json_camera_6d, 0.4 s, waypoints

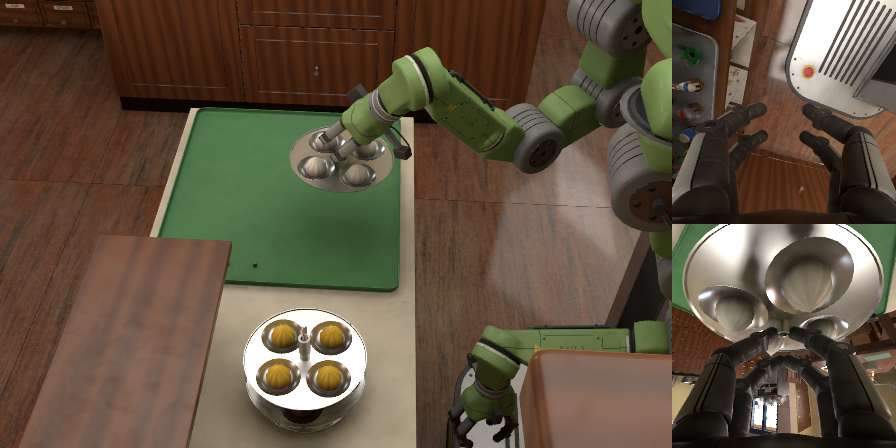R 1 -143 1384, -50 29 82, -61 56 -56, 9, tips 18 -13 147, 18 13 147, -18 5 146, -18 -6 145. L 272 391 1493, 0 71 71, 97 -16 16, 39, tips 18 27 147, 18 -27 147, -18 -27 147, -18 27 147. Base. Camera 1889, 1 -71 -71
{"right": {"position": [0.001, -0.143, 1.384], "rotation": [0.622, 0.776, 0.102, -0.606, 0.560, -0.564], "gripper": 0.009, "thumb": [0.018, -0.013, 0.147], "index": [0.018, 0.013, 0.147], "middle": [-0.018, 0.005, 0.146], "ring": [-0.018, -0.006, 0.145]}, "left": {"position": [0.272, 0.391, 1.493], "rotation": [-0.224, -0.689, 0.690, 0.975, -0.155, 0.161], "gripper": 0.039, "thumb": [0.018, 0.027, 0.147], "index": [0.018, -0.027, 0.147], "middle": [-0.018, -0.027, 0.147], "ring": [-0.018, 0.027, 0.147]}, "base": [0.000, 0.000, 0.000]}

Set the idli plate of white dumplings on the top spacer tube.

{"right": {"position": [-0.019, -0.063, 1.263], "rotation": [0.756, 0.591, 0.282, -0.276, 0.677, -0.682], "gripper": 0.000, "thumb": [0.018, 0.001, 0.141], "index": [0.018, -0.007, 0.138], "middle": [-0.018, -0.010, 0.138], "ring": [-0.018, 0.009, 0.138]}, "left": {"position": [0.272, 0.391, 1.493], "rotation": [-0.224, -0.690, 0.689, 0.975, -0.155, 0.161], "gripper": 0.039, "thumb": [0.018, 0.028, 0.147], "index": [0.018, -0.028, 0.147], "middle": [-0.018, -0.028, 0.147], "ring": [-0.018, 0.028, 0.147]}, "base": [0.000, 0.000, 0.000]}
